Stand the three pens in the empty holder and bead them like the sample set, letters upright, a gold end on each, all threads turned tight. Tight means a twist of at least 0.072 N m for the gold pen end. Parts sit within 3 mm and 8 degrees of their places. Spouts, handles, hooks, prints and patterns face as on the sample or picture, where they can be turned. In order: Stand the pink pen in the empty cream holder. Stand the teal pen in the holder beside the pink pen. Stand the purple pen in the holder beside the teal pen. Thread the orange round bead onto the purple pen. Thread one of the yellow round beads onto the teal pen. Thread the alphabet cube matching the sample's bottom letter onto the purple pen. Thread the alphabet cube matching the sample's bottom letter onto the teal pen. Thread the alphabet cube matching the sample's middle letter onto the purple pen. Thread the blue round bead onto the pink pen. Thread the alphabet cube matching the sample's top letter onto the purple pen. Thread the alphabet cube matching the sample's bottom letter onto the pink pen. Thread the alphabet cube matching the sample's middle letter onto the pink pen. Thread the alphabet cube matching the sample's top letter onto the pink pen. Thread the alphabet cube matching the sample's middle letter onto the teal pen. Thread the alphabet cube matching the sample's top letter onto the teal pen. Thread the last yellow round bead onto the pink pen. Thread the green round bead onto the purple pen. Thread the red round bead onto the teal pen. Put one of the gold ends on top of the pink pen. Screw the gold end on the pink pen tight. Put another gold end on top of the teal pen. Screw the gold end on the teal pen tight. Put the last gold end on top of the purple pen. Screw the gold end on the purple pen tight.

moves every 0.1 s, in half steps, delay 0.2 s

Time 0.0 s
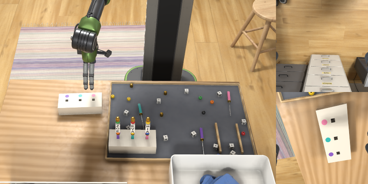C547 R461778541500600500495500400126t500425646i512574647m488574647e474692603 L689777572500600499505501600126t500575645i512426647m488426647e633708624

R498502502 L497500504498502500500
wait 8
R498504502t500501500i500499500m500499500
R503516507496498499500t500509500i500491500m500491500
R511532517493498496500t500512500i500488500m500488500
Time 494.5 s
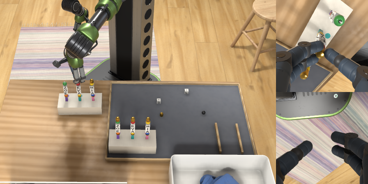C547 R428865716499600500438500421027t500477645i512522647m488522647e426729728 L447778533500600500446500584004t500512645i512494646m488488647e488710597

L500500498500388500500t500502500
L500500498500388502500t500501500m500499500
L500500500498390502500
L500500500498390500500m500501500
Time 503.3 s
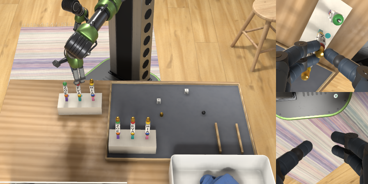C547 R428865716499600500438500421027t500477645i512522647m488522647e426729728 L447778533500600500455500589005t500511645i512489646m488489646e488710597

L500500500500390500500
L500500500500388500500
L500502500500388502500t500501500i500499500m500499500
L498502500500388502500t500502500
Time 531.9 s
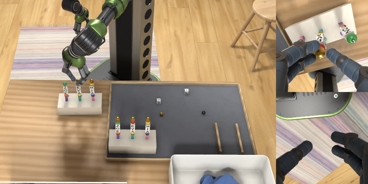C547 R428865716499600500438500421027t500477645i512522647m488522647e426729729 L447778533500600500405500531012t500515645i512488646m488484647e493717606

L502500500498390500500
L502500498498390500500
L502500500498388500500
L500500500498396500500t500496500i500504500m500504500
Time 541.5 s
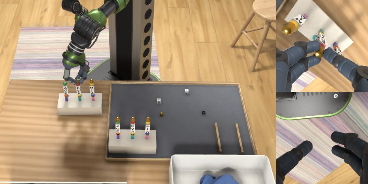C547 R428865716499600500438500421027t500477645i512522647m488522647e426729728 L447779532500600500419501442002t500510644i512489646m488492646e496724622

L500500502500592502500t500495499i500504499m500502500
L499500504500592500500m500501500
L499500504500582500500t500495498i500507498
L502502502500560502500i500508497m500501499
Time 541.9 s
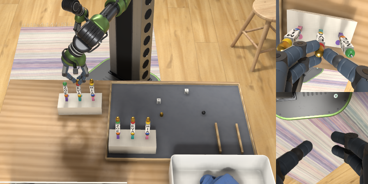C547 R428865716499600500438500421027t500477645i512522647m488522647e426729728 L447779532500600500400500496002t500509645i512488646m488493646e496721615

L502502502500542502500t500494497i500510496m500501499
L502502502500532500500
L502502502500530500500t500494497i500510496
L502502502502530500500
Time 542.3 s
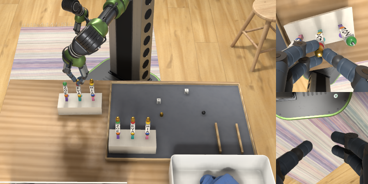C547 R428865716499600500438500421027t500477645i512522647m488522647e426729728 L447779533499600500405500533001t500509644i512487647m488494645e494718609

L502502502500542500500
L500500502500492500500t500494498
hold
hold
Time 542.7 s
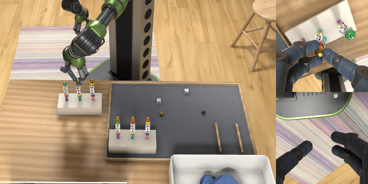C547 R428865716499600500438500421027t500477645i512522647m488522647e426729728 L447779533500600500414500552000t500509644i512488647m488494645e493716605

hold
hold
Lt500496498i500506498
Lt500499500i500501500
Lt500501500i500499500m500499500
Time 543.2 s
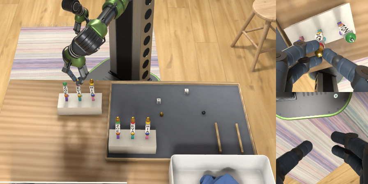C547 R428865716499600500438500421027t500477645i512522647m488522647e426729728 L447779533500600500408500540001t500508644i512488646m488494645e493717607

Lt500503500i500498500m500497500
Lt500504500i500497500m500495500
Lt500507500i500495500m500492501
Li500495500m500490502
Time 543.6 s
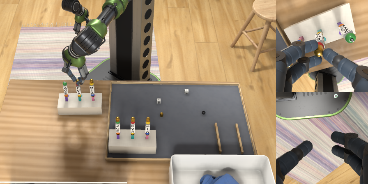C547 R428865716499600500438500421027t500477645i512522647m488522647e426729728 L447779533499600500408500540004t500510645i512485647m488493645e493717607

Lt500505500i500496499m500489502
Lt500503501i500497499m500489502
Li500499499m500490502
L502502500496496501500i500501500m500497501
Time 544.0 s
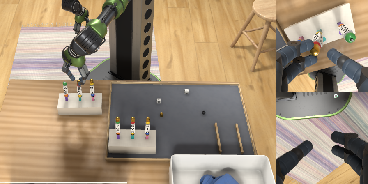C547 R428865716499600500438500421027t500477645i512522647m488522647e426729728 L447778533500600500409500540018t500517645i512479647m488484646e493717607

L502502502487486501500i500503500m500502500
L501502504479474502500m500504500
L501502506473468503500i500503500
L501502504471466504500
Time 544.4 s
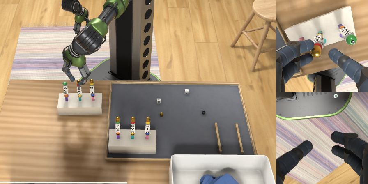C547 R428865716499600500438500421027t500477645i512522647m488522647e426729728 L447779533499600496407501536021t500518646i512480646m488480647e494718609

L501504504471466504500
L501504504471468504500
L499504504473468504500
L500504502473466504500
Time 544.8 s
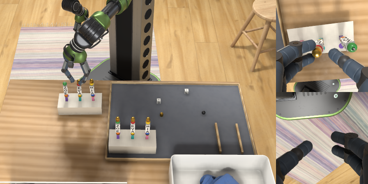C547 R428865716499600500438500421027t500477645i512522647m488522647e426729728 L447779533500598478401503515019t500518646i512483646m488482647e497724621

L500504502473466503500
L501504504475472503500
L501502504483482503500
hold
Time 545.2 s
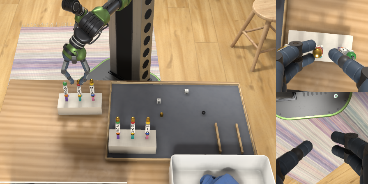C547 R428865716499600500438500421027t500477645i512522647m488522647e426729728 L447780533504593463400501493019t500518646i512483646m488482647e500727631

hold
hold
hold
L504500501
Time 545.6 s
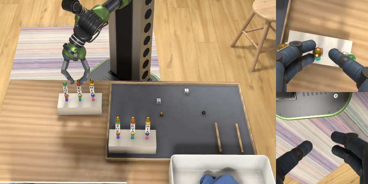C547 R428865716499600500438500421027t500477645i512522647m488522647e426729728 L447780533505591458401500488019t500518646i512483646m488482647e501728635

L506500499500502500500t500496500i500503501m500505500
Lt500495500i500504501m500506500
Lt500495500i500505500
Lt500495500i500506500m500506500
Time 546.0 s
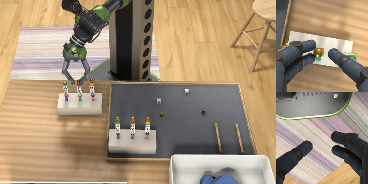C547 R428865716499600500438500421027t500477645i512522647m488522647e426729728 L448780533505591458401500488016t500517646i512484647m488484647e502728635

Lt500495500i500506500m500506500
Lt500499500i500506500m500506500
Lt500493496i500506497m500505497
Lt500485492i500511494m500510494
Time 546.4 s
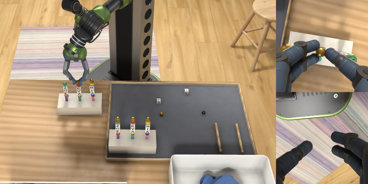C547 R428865716499600500438500421027t500477645i512522647m488522647e426729728 L448779532505591458401500489007t500513646i512488648m488489648e502728635

Lt500478488i500514492m500513492
Lt500481490m500513494
Lt500482491m500514494
Li500515493
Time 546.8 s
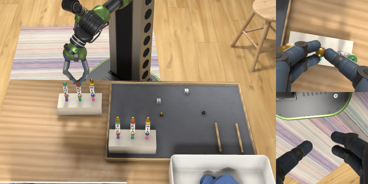C547 R428865716499600500438500421027t500477645i512522647m488522647e426729728 L448780532505591458401500489004t500511644i512489646m488490646e502728635

L500500500500502500500
L500500502500514500500
L500500502500528500500
L501500504500538500500
